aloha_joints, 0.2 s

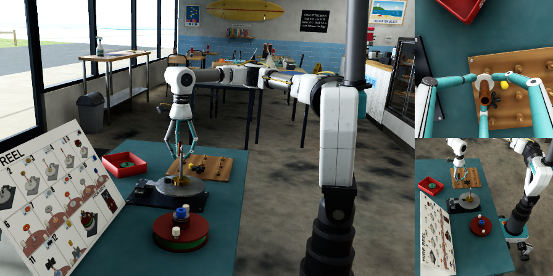R joints 98 43 -91 92 -89 90 -13, 569 -155 75, 0 1 -100, -47 -88 -1, 31, tips 0 -21 199, 19 11 199, -20 11 199. Torso joints 268. Base. Camera 105 1030 540, 28 -92 -29, -95 -30 5
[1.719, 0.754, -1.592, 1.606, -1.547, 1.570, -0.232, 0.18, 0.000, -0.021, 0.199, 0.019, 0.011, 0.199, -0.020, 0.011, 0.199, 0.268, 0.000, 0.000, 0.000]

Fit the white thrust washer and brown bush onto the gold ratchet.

[1.786, 0.682, -1.554, 1.624, -1.488, 1.654, -0.137, 0.09, 0.000, -0.015, 0.197, 0.007, 0.004, 0.196, -0.008, 0.006, 0.195, 0.268, 0.000, 0.000, 0.000]
